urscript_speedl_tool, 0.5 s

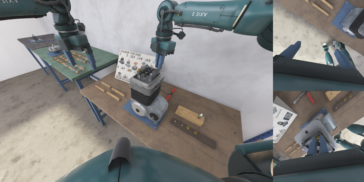R 113 223 430, 0 100 -1, 47 -1 -88, 11. L -244 196 386, 0 100 0, 94 0 -34, 110. Base. Head -7 43. Camera 582, 0 68 73, 100 0 0

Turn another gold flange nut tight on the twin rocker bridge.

speedl(in_tool([0.000, -0.001, 0.001, 0.02, 0.00, 0.92]), a=5) # right
rq_move(194) # right
speedl(in_tool([0.000, 0.000, 0.000, 0.00, 0.00, 0.00]), a=5) # left
rq_move(0) # left
set_base([0.000, 0.000, 0.000])
set_head([0.00, 0.00])
